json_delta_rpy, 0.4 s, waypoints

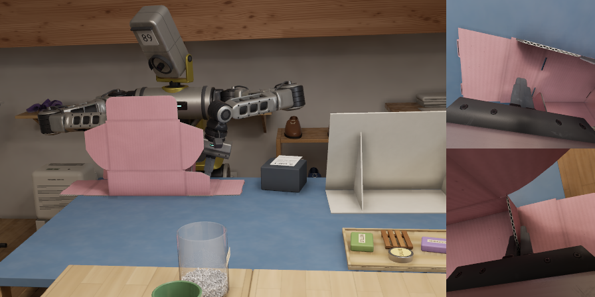R 478 -106 18, 41 1 -91, 3 -100 0, 2. L 445 187 41, 1 -24 -97, 4 -97 24, 0. Base. Camera 2056 504 537, -96 -16 -24, -15 99 -4

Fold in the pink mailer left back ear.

{"right": {"position": {"x": -1.2, "y": -0.1, "z": -12.8}, "rotation": {"roll": -0.3, "pitch": 1.4, "yaw": 0.8}, "grip": 0.00}, "left": {"position": {"x": 76.9, "y": 48.9, "z": 8.1}, "rotation": {"roll": -20.1, "pitch": -1.2, "yaw": -0.2}}, "base": {"forward": 0.1, "left": -0.1, "turn_left": 0.0}}
